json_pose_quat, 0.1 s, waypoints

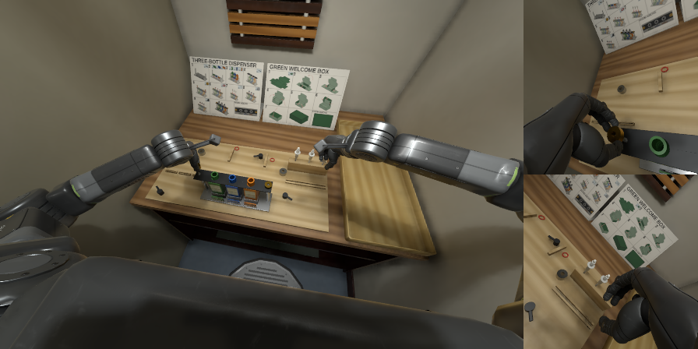R 466 -150 227, 0 0 -100, 98 20 0, 24, tips 14 28 124, 24 66 125, 6 67 125, -10 41 66, -22 39 59. L 413 300 191, 0 0 -100, -85 -53 0, 20, tips 16 -29 124, 24 -64 125, 7 -65 125, -10 -43 56, -22 -41 51. Base. Camera 67 9 690, 56 9 -82, 15 -99 0
{"right": {"position": [0.466, -0.150, 0.227], "rotation": [0.001, 0.631, 0.776, -0.002], "gripper": 0.024, "thumb": [0.014, 0.028, 0.124], "index": [0.024, 0.066, 0.125], "middle": [0.006, 0.067, 0.125], "ring": [-0.010, 0.041, 0.066], "little": [-0.022, 0.039, 0.059]}, "left": {"position": [0.413, 0.300, 0.191], "rotation": [0.001, -0.873, 0.487, 0.000], "gripper": 0.020, "thumb": [0.016, -0.029, 0.124], "index": [0.024, -0.064, 0.125], "middle": [0.007, -0.065, 0.125], "ring": [-0.010, -0.043, 0.056], "little": [-0.022, -0.041, 0.051]}, "base": [0.000, 0.000, 0.000]}

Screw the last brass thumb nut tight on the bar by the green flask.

{"right": {"position": [0.465, -0.148, 0.228], "rotation": [0.001, 0.631, 0.776, 0.000], "index": [0.025, 0.065, 0.125], "little": [-0.021, 0.039, 0.059]}, "left": {"position": [0.411, 0.303, 0.191], "rotation": [0.001, -0.873, 0.487, 0.002], "gripper": 0.006, "thumb": [0.016, -0.039, 0.122], "index": [0.023, -0.060, 0.124], "middle": [0.006, -0.060, 0.123], "ring": [-0.011, -0.044, 0.055], "little": [-0.021, -0.041, 0.051]}}
